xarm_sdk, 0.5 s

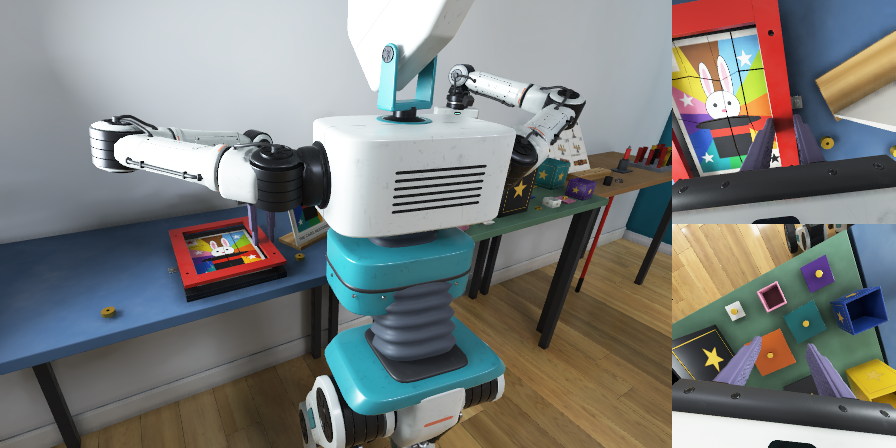R 450 -400 1028, 0 0 -100, 43 90 0, 74. L 362 228 871, 1 -1 -100, 16 -99 1, 31. Base. Camera -529 346 1323, 85 -31 -42, -33 -94 3
right.set_servo_cartesian([449.8, -399.8, 1028.5, 179.9, -0.1, 154.7])
right.set_gripper_position(494)
left.set_servo_cartesian([361.9, 228.4, 871.3, 179.6, -0.2, 9.3])
left.set_gripper_position(209)
base.move(0.0, 0.0, 0.0)

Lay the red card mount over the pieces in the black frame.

right.set_servo_cartesian([449.8, -399.9, 1028.4, 179.9, -0.1, 154.7])
left.set_servo_cartesian([361.9, 228.4, 858.7, 180.1, -0.2, 9.3])
left.set_gripper_position(127)
